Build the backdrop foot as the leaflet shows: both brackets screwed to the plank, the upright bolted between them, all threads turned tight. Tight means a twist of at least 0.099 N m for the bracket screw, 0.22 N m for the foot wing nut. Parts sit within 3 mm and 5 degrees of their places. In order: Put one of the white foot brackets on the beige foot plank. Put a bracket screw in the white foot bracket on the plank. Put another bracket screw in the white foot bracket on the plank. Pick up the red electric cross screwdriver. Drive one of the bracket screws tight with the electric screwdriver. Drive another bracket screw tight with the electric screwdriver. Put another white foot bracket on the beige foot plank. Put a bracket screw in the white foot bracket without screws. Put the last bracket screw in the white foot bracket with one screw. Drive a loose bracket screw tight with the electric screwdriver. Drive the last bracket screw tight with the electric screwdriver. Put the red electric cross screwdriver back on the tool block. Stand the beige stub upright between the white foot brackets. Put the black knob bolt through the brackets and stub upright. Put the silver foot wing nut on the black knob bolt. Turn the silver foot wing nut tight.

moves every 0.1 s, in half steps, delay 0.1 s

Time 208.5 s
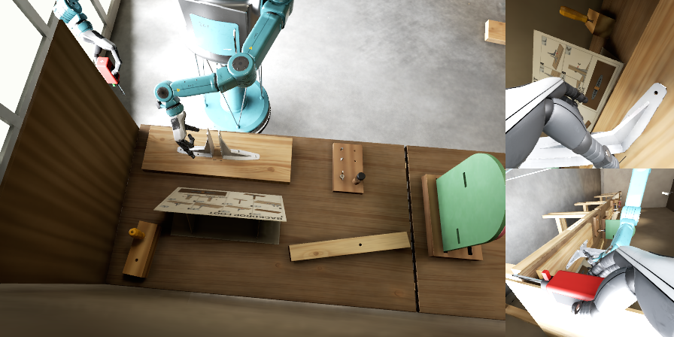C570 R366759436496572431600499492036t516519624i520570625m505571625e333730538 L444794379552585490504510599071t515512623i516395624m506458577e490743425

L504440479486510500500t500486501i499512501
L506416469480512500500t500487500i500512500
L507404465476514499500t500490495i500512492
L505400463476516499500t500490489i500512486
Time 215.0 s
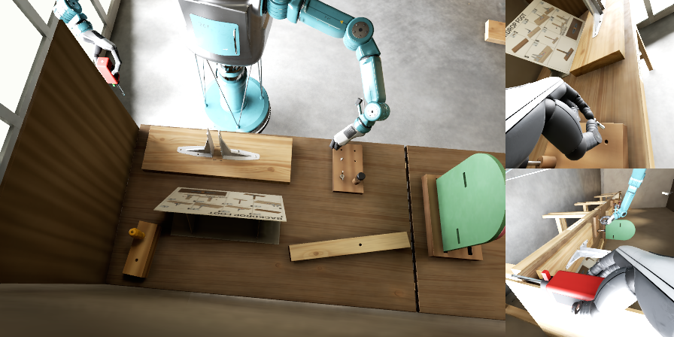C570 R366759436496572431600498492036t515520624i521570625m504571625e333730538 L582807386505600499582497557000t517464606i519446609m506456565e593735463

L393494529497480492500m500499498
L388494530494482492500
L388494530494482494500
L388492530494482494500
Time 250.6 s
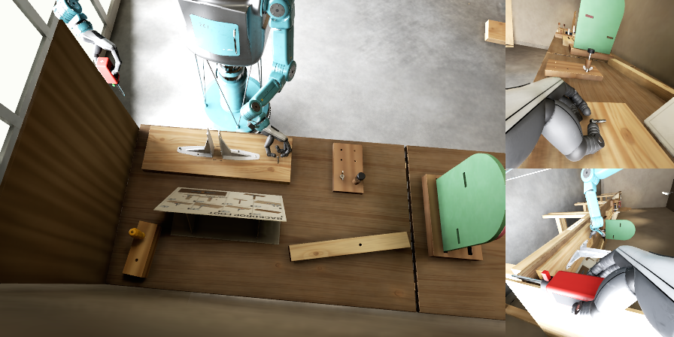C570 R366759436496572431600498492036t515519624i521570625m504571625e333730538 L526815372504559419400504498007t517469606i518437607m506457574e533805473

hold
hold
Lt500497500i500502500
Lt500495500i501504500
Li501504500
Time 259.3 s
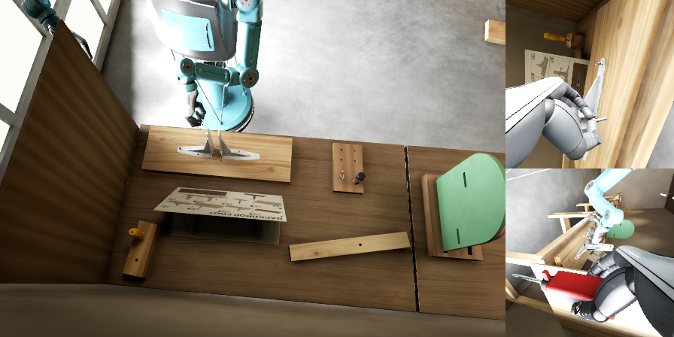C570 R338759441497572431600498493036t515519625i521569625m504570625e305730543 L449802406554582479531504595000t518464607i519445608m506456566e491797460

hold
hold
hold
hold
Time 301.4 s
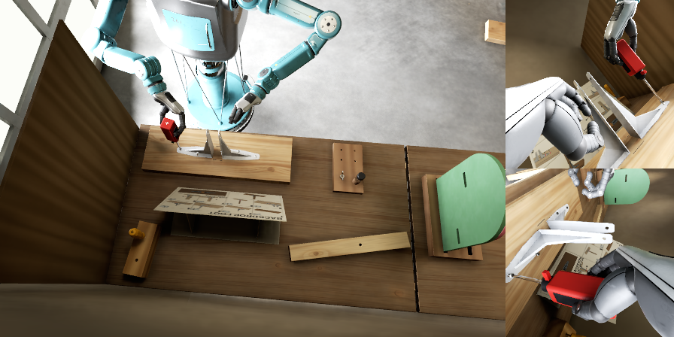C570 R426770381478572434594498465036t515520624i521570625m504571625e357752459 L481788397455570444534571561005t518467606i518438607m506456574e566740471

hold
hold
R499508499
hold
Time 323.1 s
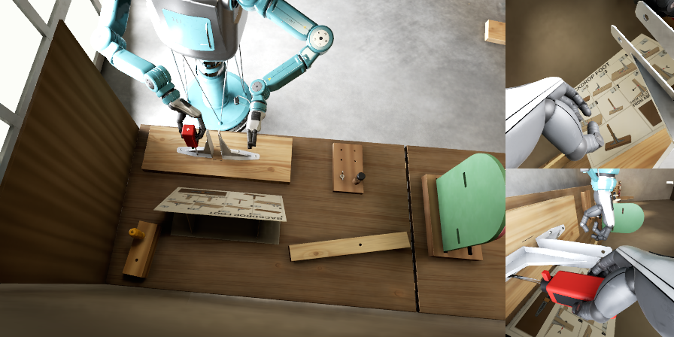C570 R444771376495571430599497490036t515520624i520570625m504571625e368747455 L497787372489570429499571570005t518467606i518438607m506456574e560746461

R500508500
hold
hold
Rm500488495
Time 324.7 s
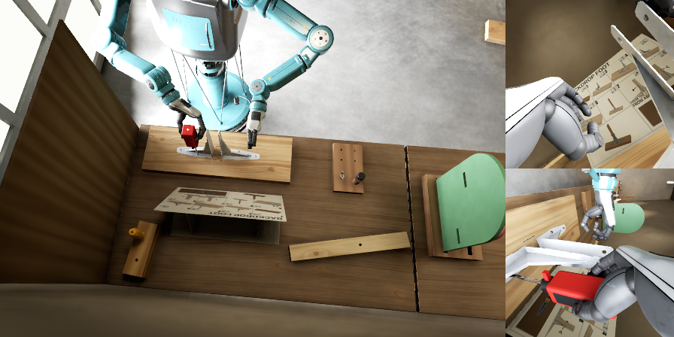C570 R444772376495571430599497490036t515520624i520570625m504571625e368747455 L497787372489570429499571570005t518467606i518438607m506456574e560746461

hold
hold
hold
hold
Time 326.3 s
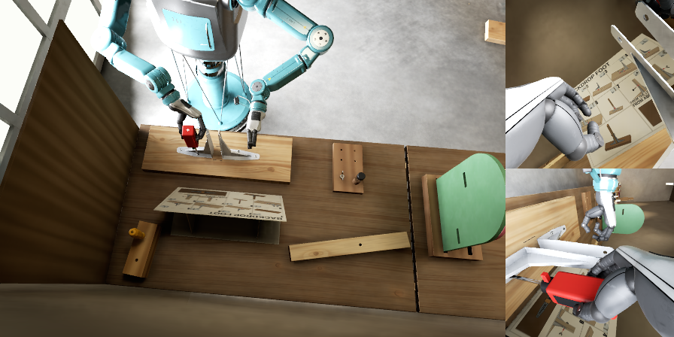C570 R445772376496571430600497491036t512519624i520569625m504571624e368747455 L497787372489570429499571570005t518467606i518438607m506456574e560746461

hold
hold
hold
hold
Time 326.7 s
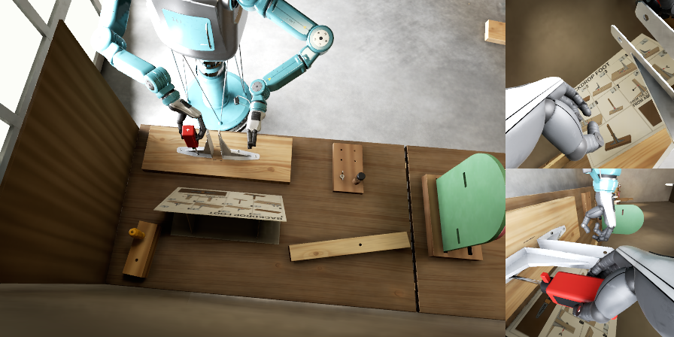C570 R445772376496571430600496491036t512518624i520569625m504571624e368748455 L497787372489570429499571570005t518467606i518438607m506456574e560746461

hold
Rt510535490
hold
hold
hold
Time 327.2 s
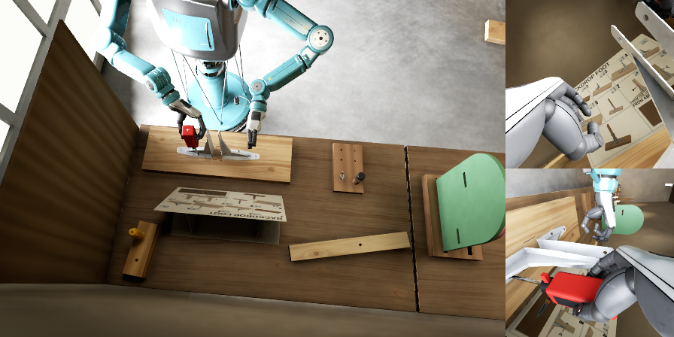C570 R445772376497571430600496491036t512518625i520568624m504570624e368748455 L497787372489570429499571570005t518467606i518438607m506456574e560746461

Rt511536489i500482495m500489497
hold
hold
hold
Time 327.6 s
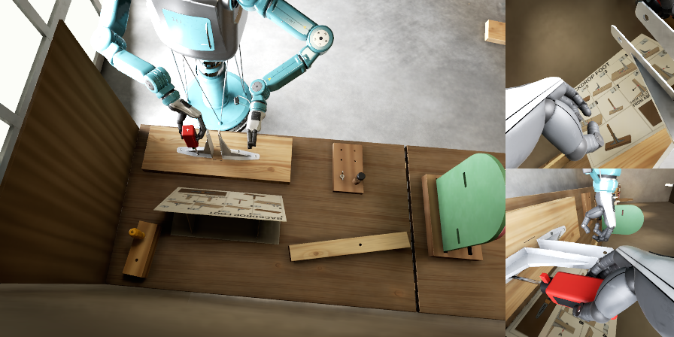C570 R445772376497571430600496492036t512518625i521568624m504570624e368748455 L497787372489570429499571570005t518467606i518438607m506456574e560746461

Rt512536489
hold
hold
hold
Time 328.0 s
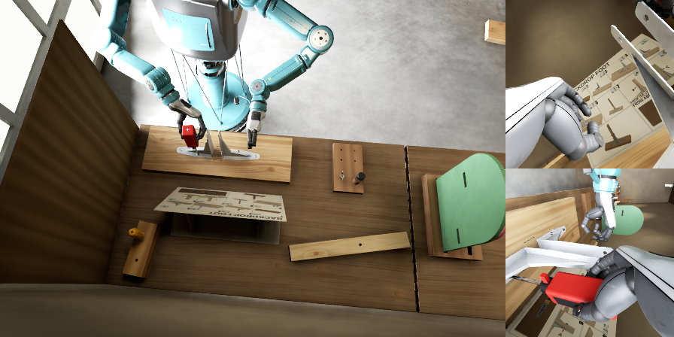C570 R445772376497571429600496492036t512518625i521568624m504570624e368748455 L497787372489570429499571570005t518467606i518438607m506456574e560746461

Rt513536489
hold
hold
hold
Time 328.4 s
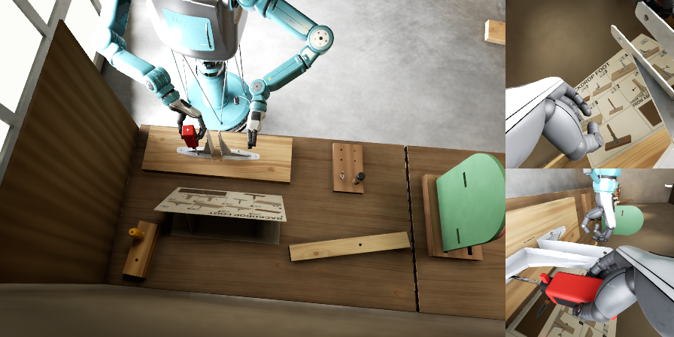C570 R445772376497571429600496492036t513518625i521568624m504570624e368748455 L497787372489570429499571570005t518467606i518438607m506456574e560746461

R499504499
R499500499t514536488m500490497
R497498497
hold
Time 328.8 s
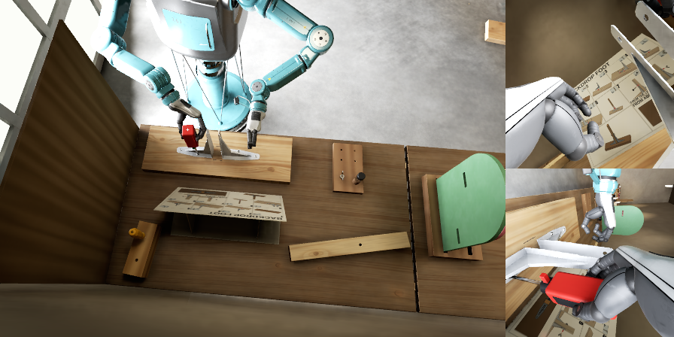C570 R445772376497571430600497492036t514518625i521568625m504570624e368747455 L497788372489570429499571571005t518467606i518438607m506456574e560746461

R499498499500502500500
R500498500500496500500
R501498499500494500500
R501498499499492499500
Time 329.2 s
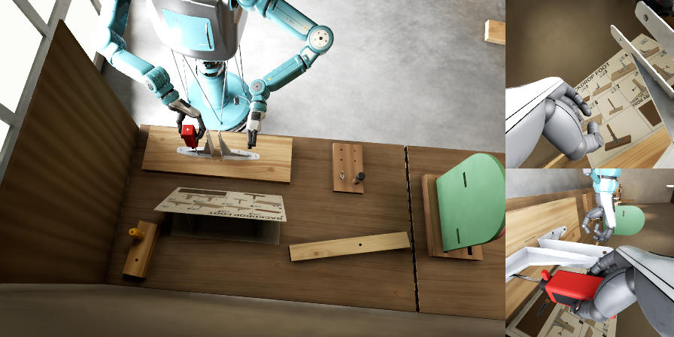C570 R444772376497571430600498493036t518519625i521570625m504571624e368747455 L497787372489570429499571571005t518467606i518438607m506456574e560746461

R500496500500490497500t507534489i499479494
R499496499500490497500
R500496500500490497500
R500496500500490497500
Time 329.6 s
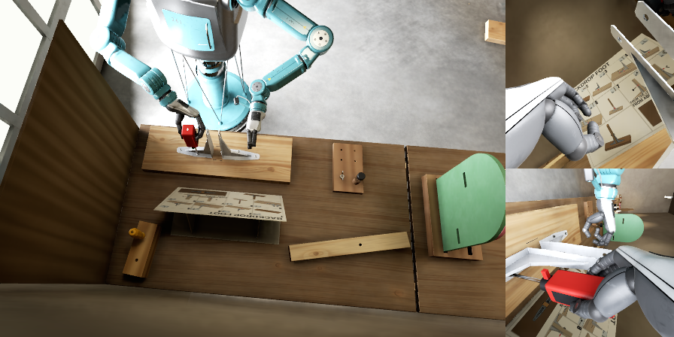C570 R444771376502571430600498501036t519520624i522570626m504571625e367747455 L497788372489570429499571571005t518467606i518438607m506456574e560746461

R500496500500492497500
R503494500499494499500t504533489i498478492m500489496
R501494501499494499500
R501494501500494497500
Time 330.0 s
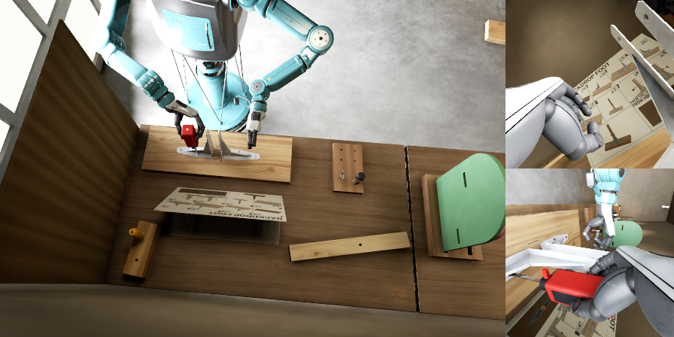C570 R444771376506571430600498507036t520520624i522570626m504571625e368747455 L497788372489570430499571571005t518467606i518438607m506456574e560746461

Rt501533490i500478493
Rt497533490m501492497
hold
Rt496533490
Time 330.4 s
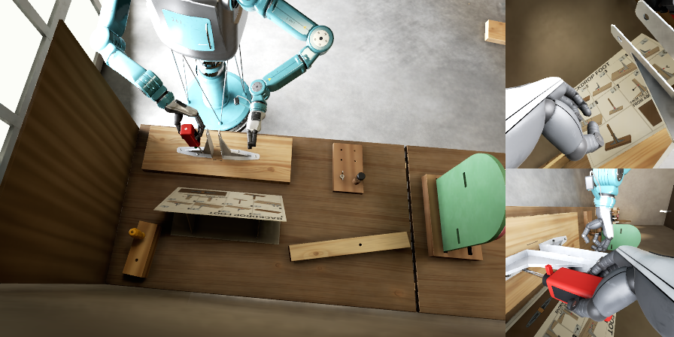C570 R444770376509571430600497509035t523520624i521570625m503568624e368747455 L497788372489570429499571571005t518467606i518438607m506456574e560746461

hold
hold
R500486500t497533490 L509490506511496491500
R499468501500502500500 L516478510521490484500
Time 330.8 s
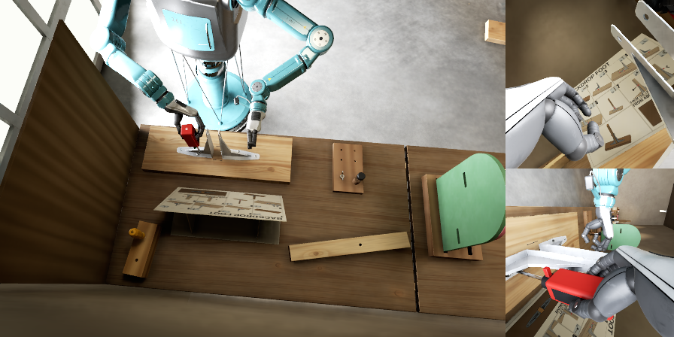C570 R444770376509571430600497509035t520519624i521570625m504570624e368747455 L497788372489570429499571571005t518467606i518438607m506456574e560746461

R493438501500508500500 L520472514527488481500
R486412503500516500500 L518474515530488481500
R477396503500526500500e484432496 L518474515528488480500
R470392504500534500500e489426497 L518474515528488480500
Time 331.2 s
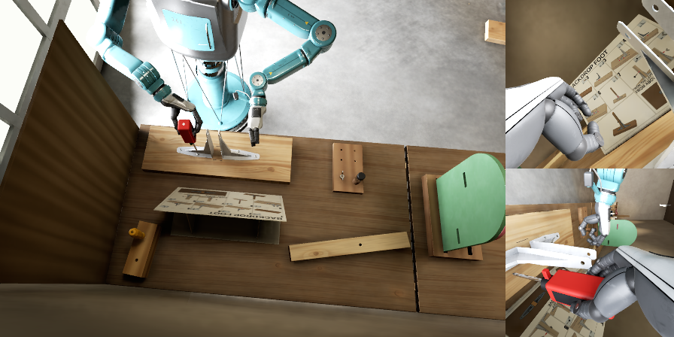C570 R443759376505571430600497503036t518519624i522570625m504570624e367740455 L501783375503582443501557582005t518467606i518438607m506456574e561742461

R467392504500536500500e493426501 L520474514528486480500
R469390506500536500500 L518474513528486480500
R469392503500538500500 L518476513528488480500
R469392503500538500500t499533490 L520474514528488480500
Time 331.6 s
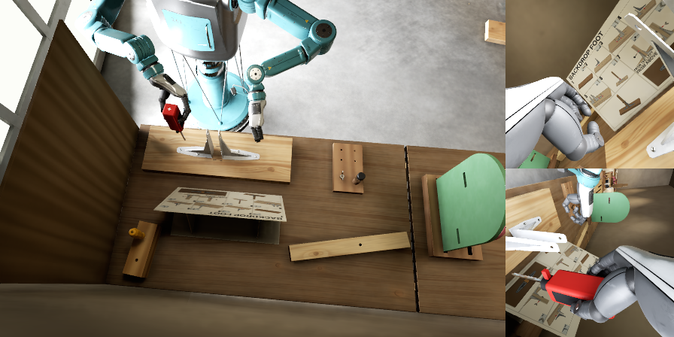C570 R435736377486571431597497478036t517519624i522570625m504570624e365725455 L506778378521590462500539592005t518467606i518438607m506456574e559739458

R467392504499536501500 L520476514528486480500
R469396503499536501500e531418520 L518476513528486480500
R477418503500530500500e527424524 L518476513528488480500
R483442503500520500500e520438523 L518476513528488480500
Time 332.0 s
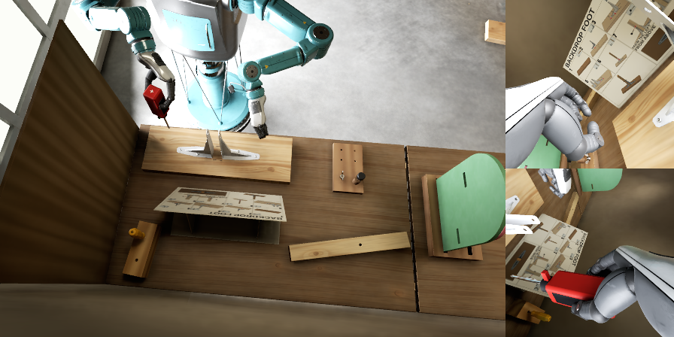C570 R428713378468571437588497452036t516519624i522570625m504571625e370708458 L511773382537592484495519598005t518467606i518438607m506456574e555737452

R490468501500510500500 L517478511525488483500
L513484510521490487500e482486479
R500498500499500501500 L507490504511494491500
L503496503504498496500
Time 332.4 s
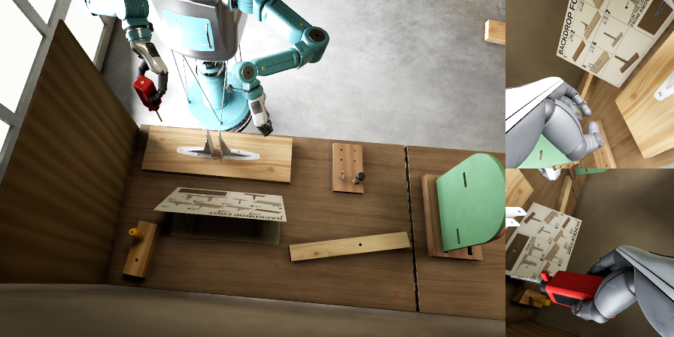C570 R425705378462571441582497443036t515519624i522570625m504571625e373700461 L515768386548588505488501599005t518467606i518438607m506456574e551735446

hold
hold
B500501501
B504504506
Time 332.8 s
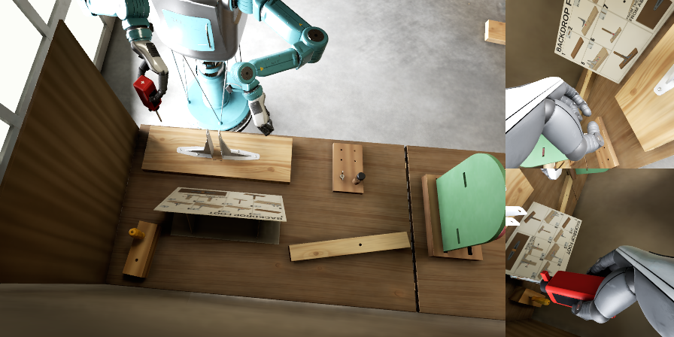C570 R425705378462571441583497444036t515519624i522570625m504571625e373700460 L516767386549587507487499599005t518467606i518438607m506456574e550734446

B511509515
B519516526
B527523537
B533529546
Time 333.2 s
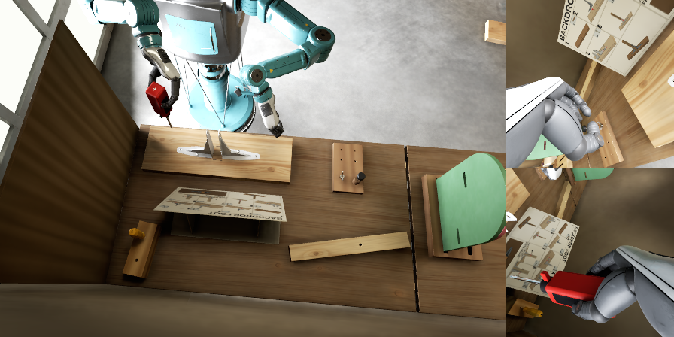C570 R437705371466571438586497449036t515519624i522570625m504571625e379700452 L527767384549587509482500598005t518467606i518438607m506456574e556734445

B538534554
B542538561
B545541566
B547543569
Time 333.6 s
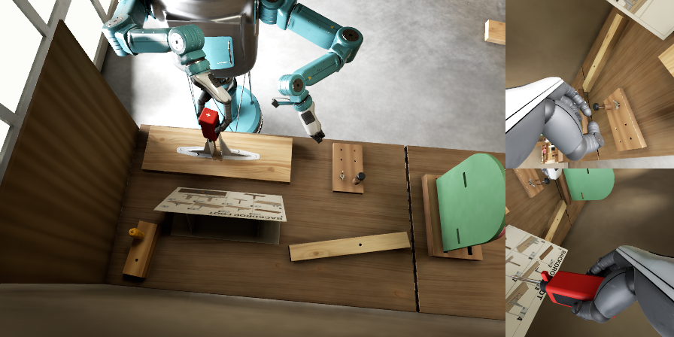C570 R477705352477571433593497464036t515519624i522570625m504571625e403700424 L563767380547587518465500594005t518467606i518438607m506456574e580734446

B548545571
B547545571
B546543568
B544540565
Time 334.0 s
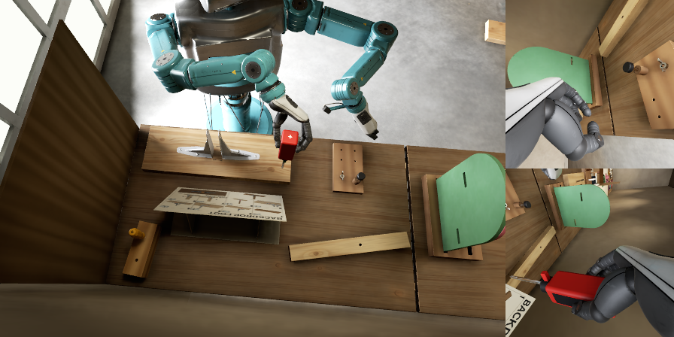C570 R531705338492571430599497486036t515519624i522570625m504571625e443700393 L609768385541587528445499584005t518467606i518438607m506456574e610734453

B541537560
B536533553
B531527544
B525521535
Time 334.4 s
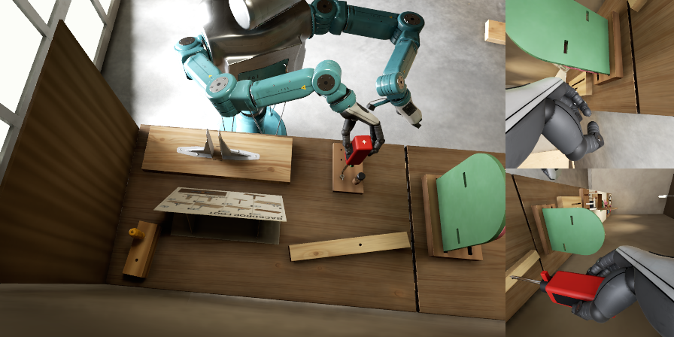C570 R576705337504571430600497503036t515519624i522570625m504571625e481700374 L644768396536587535431499573005t518467606i518438607m506456574e634734464

B518515525
B510508514
hold
L496496501
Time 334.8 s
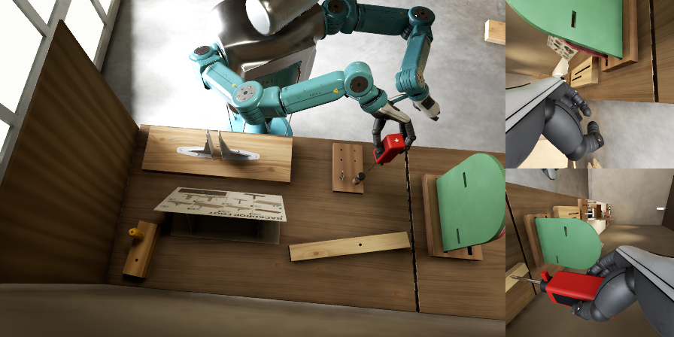C570 R592705338509571430599497510036t515519624i522570625m504571625e499700368 L656768402533587537427499568005t518467606i518438607m506456574e644734470

hold
hold
hold
Rt502533490 L500500500
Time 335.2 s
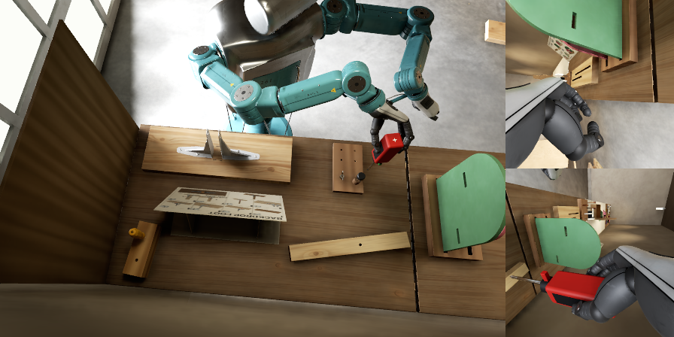C570 R591705338509571430599497510036t515519624i522570625m504571625e498700368 L655768402534587537427499568005t518467606i518438607m506456574e643734470

R499498501
hold
hold
hold
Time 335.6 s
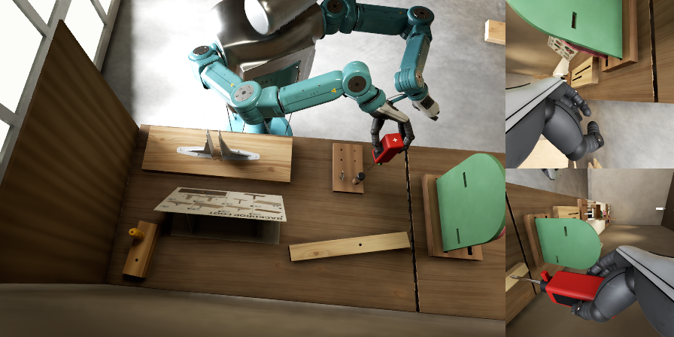C570 R591705338509571430599497510036t515519624i522570625m504571625e498700368 L655768402534587537427500568005t518467606i518438607m506456574e643734470

R469498492500510500500
R436498479500520500500
R412498469500528500500
R402498465500532500500
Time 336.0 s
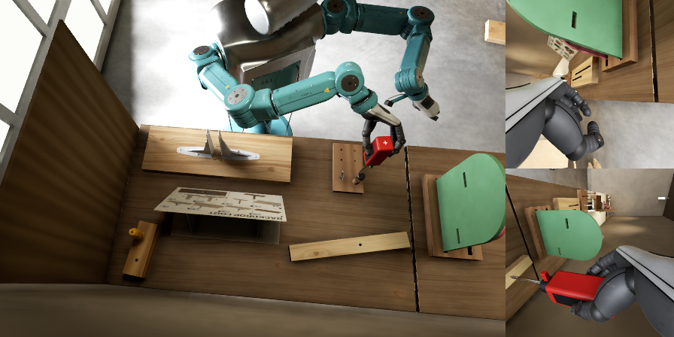C570 R579705334500571429600497497036t515519624i522570625m504571625e490700363 L655768402534587537427499568005t518467606i518438607m506456574e643734470

R399498465500534500500
R397498465500536500500e436488482
R397498465501536501500e436488488
R397498465501536501500e439490490
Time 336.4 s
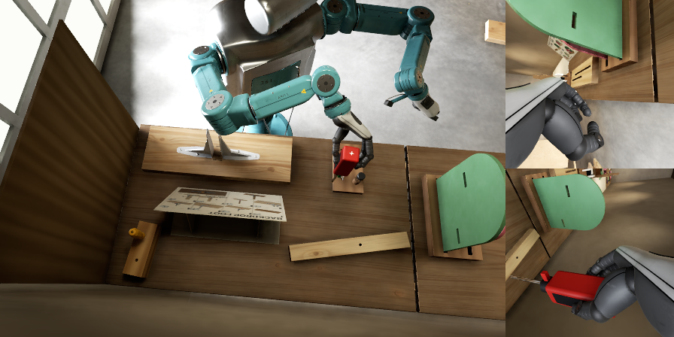C570 R559705327485570431597496475036t515519624i522570625m504571625e479699359 L655768402534587537427499568005t518467606i518438607m506456574e643734470

R398498464501536501500
R398496464500534500500
R398498464500534500500
R398498464501536501500
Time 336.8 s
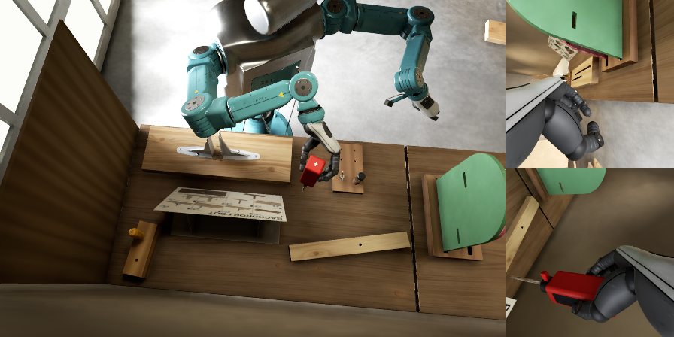C570 R536705320468571437587496451036t515519624i522570625m504571625e466698357 L655768402534587537427500568005t518467606i518438607m506456574e643734470

R398498464501536501500
R398498464500534500500e445500502
R397498462500534500500
R397498462500534500500
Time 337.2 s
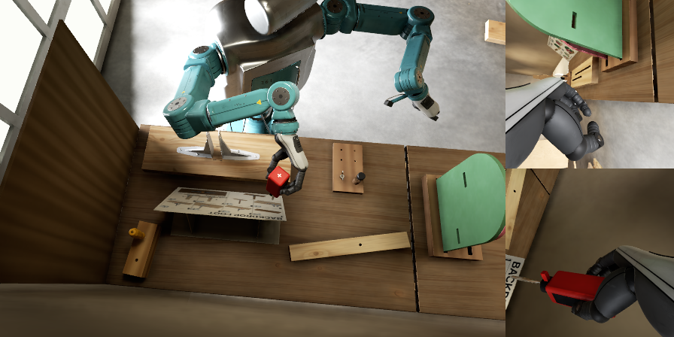C570 R514705312453571448572496430036t515519624i522570625m504571625e454699356 L655767402534587537427499568005t518467606i518438607m506456574e643734470

R398498461500534500500t503533490
R399498462500534503500
R397498462500536503500e462504507
R397498462500536500500e459504510
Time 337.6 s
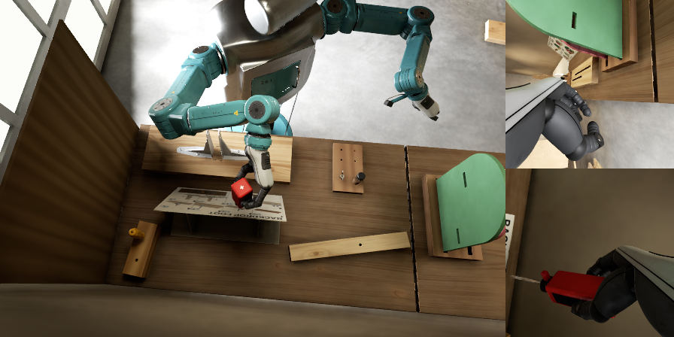C570 R491705304441571462552497415036t516519624i522570625m504571625e444701357 L655768402534587537427499568005t518467606i518438607m506456574e643734470

R397496462500534500500e463506509
R398496461500534500500e470506507
R398498461500534500500
R397498462499534501500
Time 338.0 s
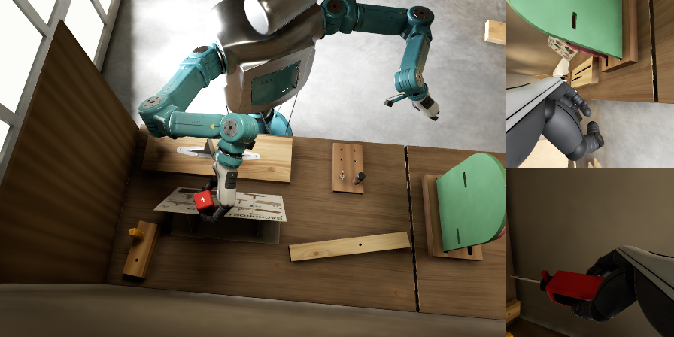C570 R468705296433571479528497404036t516519624i522570625m504571625e436702359 L655767402534587537427500568005t518467606i518438607m506456574e643734470

R395500461499534501500
R395500461500534500500
R397500462500534500500
R398500461499532501500e501496501
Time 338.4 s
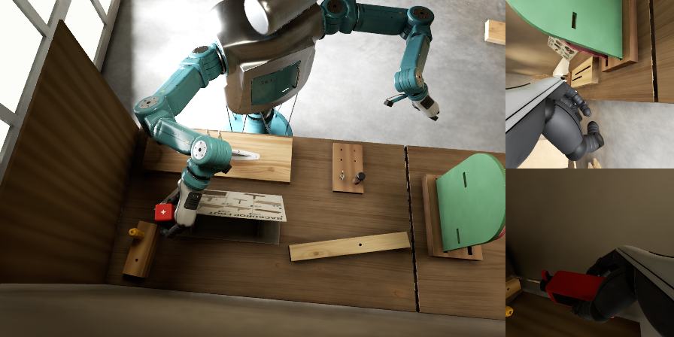C570 R444705289430572497502497400036t516519624i522570625m504571625e433704359 L655767402534587537427500568005t518467606i518438607m506456574e643734470

R399508459499530501500e506500500
R401520461499526501500e507506496
R406540461499520501500e501516493
R414552462499514501500
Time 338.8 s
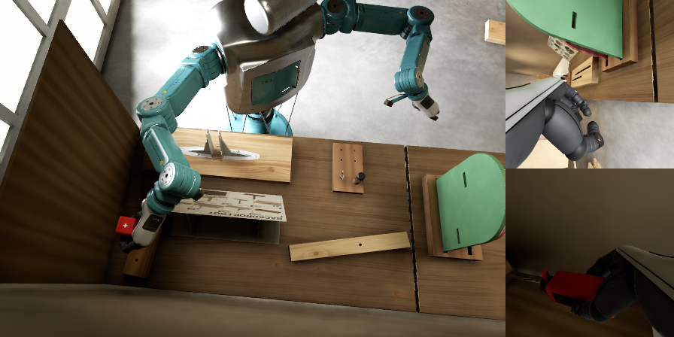C570 R420710280431571513479497402036t516519624i522570625m504571625e434705358 L655768402534587537427499568005t518467606i518438607m506456574e643734470

R422566465
R431576465499502501500
R439586468
R449592472
